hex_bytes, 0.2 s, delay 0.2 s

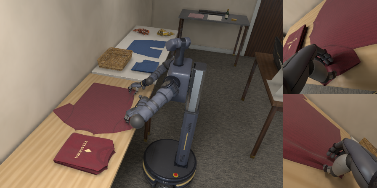R -40 1225 1826, -29 95 8, -92 -30 26, 29, tips 15 25 125, 21 69 126, 4 68 125, -13 69 122, -28 71 109. L -39 1220 1422, 0 100 0, 99 0 15, 28, tips 15 -25 124, 21 -68 126, 4 -68 126, -12 -69 122, -28 -71 109. Base. Camera 1254, 2 56 83, 100 -4 0

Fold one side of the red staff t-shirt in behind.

800800800800800800B42800800800800800800800800800800800800800800800800800800800800800B51800800800800800800800800800800800800800800800800800800
